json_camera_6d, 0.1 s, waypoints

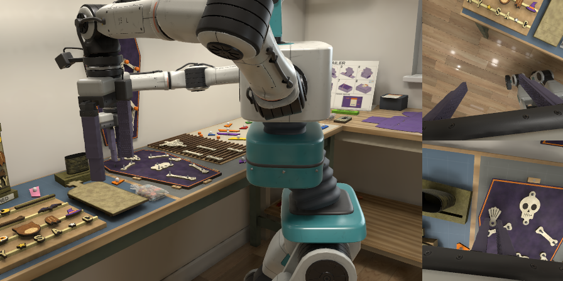R -334 59 1448, 5 96 26, 68 -22 70, 17. L -188 41 782, 4 96 27, 18 -27 95, 128. Base. Camera 478, -4 -96 -27
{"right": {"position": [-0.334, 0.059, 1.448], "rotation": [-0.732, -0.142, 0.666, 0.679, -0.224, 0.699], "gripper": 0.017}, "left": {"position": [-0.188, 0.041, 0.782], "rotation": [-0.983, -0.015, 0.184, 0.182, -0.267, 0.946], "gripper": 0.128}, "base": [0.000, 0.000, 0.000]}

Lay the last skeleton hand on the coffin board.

{"right": {"position": [-0.342, 0.061, 1.449], "rotation": [-0.733, -0.156, 0.662, 0.679, -0.219, 0.701], "gripper": 0.010}, "left": {"position": [-0.188, 0.041, 0.783], "rotation": [-0.983, -0.014, 0.185, 0.182, -0.268, 0.946], "gripper": 0.128}, "base": [0.000, 0.000, 0.000]}
